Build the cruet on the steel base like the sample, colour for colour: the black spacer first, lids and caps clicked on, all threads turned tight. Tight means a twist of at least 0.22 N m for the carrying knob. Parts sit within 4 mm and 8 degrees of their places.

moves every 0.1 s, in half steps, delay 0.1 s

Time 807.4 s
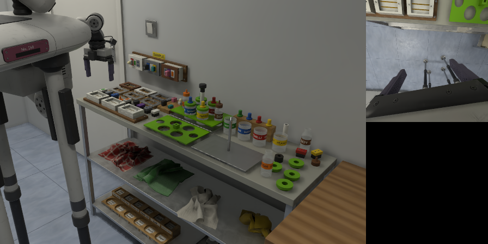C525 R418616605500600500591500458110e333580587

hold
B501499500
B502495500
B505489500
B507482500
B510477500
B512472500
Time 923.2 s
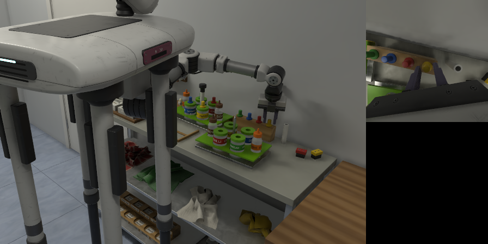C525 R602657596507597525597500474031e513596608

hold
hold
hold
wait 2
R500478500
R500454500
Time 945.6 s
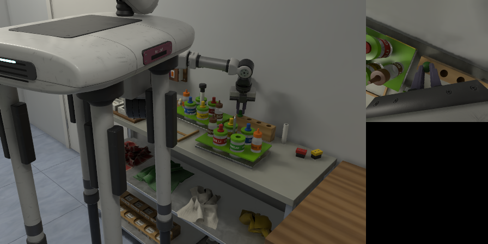C525 R573658620502597526600500491014e483597617

R500458500
R500432500
R499418498
R497412482
R494414462
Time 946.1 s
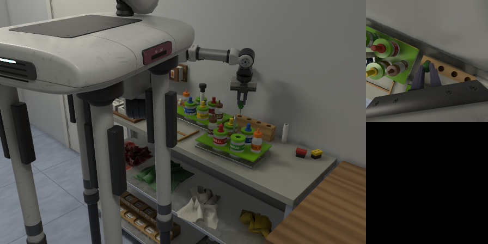C525 R573644619503597526600500491014e483591616

R489426436
R486440415
R484450404
R485452401
R483452402
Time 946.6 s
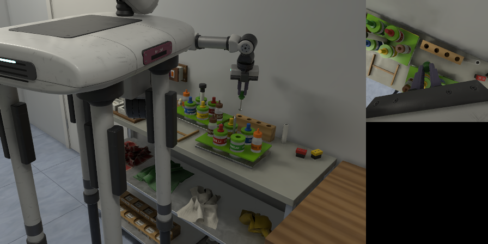C525 R570628601503596526600500491014e483580613

R483450402
R484450404
R485452401
R483464399
R483480399e545494486
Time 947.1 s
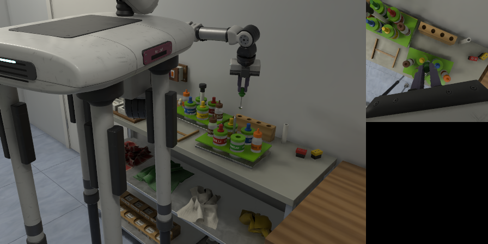C525 R566616576503597526600500491014e487571607

R485520411e553526500
R488556426e551534504
R492576443
R493572455
R494560469
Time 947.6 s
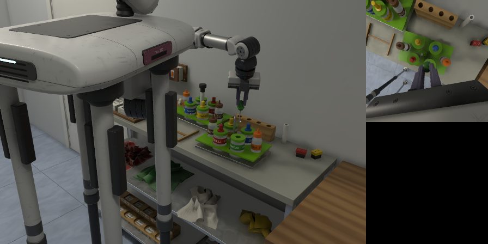C525 R563625557502597526600500491014e498573606

R497544480
R500522490
R499508496
hold
hold
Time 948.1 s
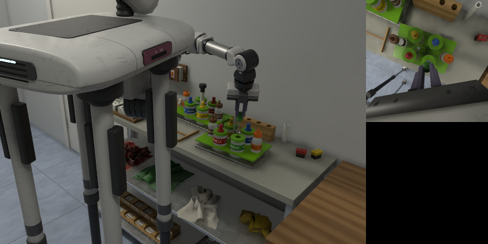C525 R562632553502597526600500491014e502575606

hold
R500514500
R502530499
R502542499
R502546499
R499556498
